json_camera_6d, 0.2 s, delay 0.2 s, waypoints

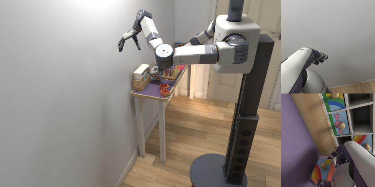R 144 -155 2057, 24 40 88, -94 -12 31, 32, tips 15 14 125, 15 78 125, 6 44 68, -10 40 61, -21 40 55. L -66 -285 1414, 7 85 53, 99 2 -16, 96, tips 15 12 123, 21 -106 124, 4 -106 125, -13 -107 122, -28 -104 102. Camera 1020, -7 -85 -53
{"right": {"position": [0.144, -0.155, 2.057], "rotation": [-0.232, 0.907, -0.353, -0.943, -0.120, 0.312], "gripper": 0.032, "thumb": [0.015, 0.014, 0.125], "index": [0.015, 0.078, 0.125], "middle": [0.006, 0.044, 0.068], "ring": [-0.010, 0.040, 0.061], "little": [-0.021, 0.040, 0.055]}, "left": {"position": [-0.066, -0.285, 1.414], "rotation": [0.140, -0.531, 0.836, 0.988, 0.016, -0.155], "gripper": 0.096, "thumb": [0.015, 0.012, 0.123], "index": [0.021, -0.106, 0.124], "middle": [0.004, -0.106, 0.125], "ring": [-0.013, -0.107, 0.122], "little": [-0.028, -0.104, 0.102]}}

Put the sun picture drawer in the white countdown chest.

{"right": {"position": [0.145, -0.168, 1.990], "rotation": [0.153, 0.912, -0.381, -0.988, 0.128, -0.091], "gripper": 0.017, "thumb": [0.016, 0.032, 0.122], "index": [0.017, 0.060, 0.122], "middle": [0.006, 0.044, 0.065], "ring": [-0.010, 0.041, 0.057], "little": [-0.021, 0.041, 0.052]}, "left": {"position": [-0.065, -0.285, 1.414], "rotation": [0.142, -0.531, 0.836, 0.987, 0.017, -0.157], "gripper": 0.096, "thumb": [0.015, 0.012, 0.123], "index": [0.021, -0.106, 0.124], "middle": [0.004, -0.106, 0.125], "ring": [-0.013, -0.107, 0.122], "little": [-0.028, -0.104, 0.102]}}
